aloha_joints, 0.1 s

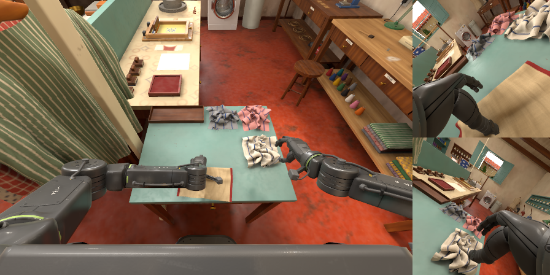R joints 10 84 -48 137 -4 -43 95, 416 -263 1002, 30 18 -94, 95 0 31, 40, tips 13 13 105, 20 65 106, 5 66 105, -8 34 55, -18 33 50. L joints 46 25 -96 104 6 -77 93, 418 15 841, 2 0 -100, -100 4 -2, 74, tips 13 4 104, 20 -82 105, 6 -82 105, -8 -34 55, -18 -33 50. Torso joints 839. Base. Head 0 54. Camera 126 -1 1498, 58 0 -81, 0 -100 0
[0.805, 0.432, -1.672, 1.815, 0.099, -1.347, 1.617, 0.91, 0.013, 0.004, 0.104, 0.020, -0.082, 0.105, 0.006, -0.082, 0.105, -0.008, -0.034, 0.055, -0.018, -0.033, 0.050, 0.173, 1.473, -0.832, 2.390, -0.073, -0.746, 1.655, 0.49, 0.013, 0.013, 0.105, 0.020, 0.065, 0.106, 0.005, 0.066, 0.105, -0.008, 0.034, 0.055, -0.018, 0.033, 0.050, 0.839, 0.000, 0.000, 0.000, 0.000, 0.950]

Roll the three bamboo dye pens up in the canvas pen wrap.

[0.803, 0.433, -1.672, 1.811, 0.097, -1.342, 1.617, 0.91, 0.013, 0.004, 0.104, 0.020, -0.082, 0.105, 0.005, -0.082, 0.105, -0.008, -0.034, 0.055, -0.018, -0.033, 0.050, 0.173, 1.473, -0.832, 2.389, -0.073, -0.746, 1.655, 0.49, 0.013, 0.013, 0.105, 0.020, 0.065, 0.106, 0.005, 0.066, 0.105, -0.008, 0.034, 0.055, -0.017, 0.033, 0.049, 0.839, 0.000, 0.000, 0.000, 0.002, 0.950]
